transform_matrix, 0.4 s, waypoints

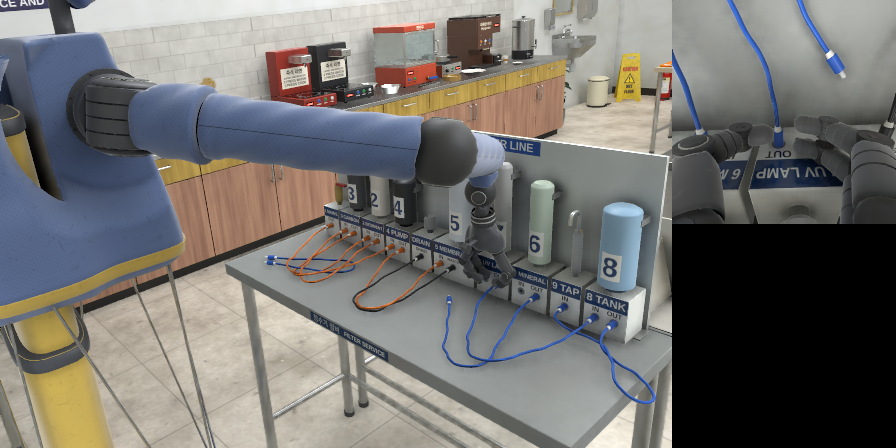R 863 -408 59, 15 1 -99, 2 100 2, 22, tips 0 -24 158, 15 21 160, -15 22 160. Camera -226 -1322 788, 52 77 -36, 81 -59 -8
matrix: -0.989 0.019 0.149 0.863 0.021 1.000 0.014 -0.408 -0.148 0.017 -0.989 0.059; gripper: 0.022; thumb: 0.000 -0.024 0.158; index: 0.015 0.021 0.160; middle: -0.015 0.022 0.160

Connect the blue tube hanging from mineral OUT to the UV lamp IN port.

matrix: -0.910 -0.411 0.056 0.806 -0.410 0.911 0.038 -0.378 -0.067 0.012 -0.998 0.073; thumb: 0.000 -0.023 0.158; index: 0.015 0.022 0.160
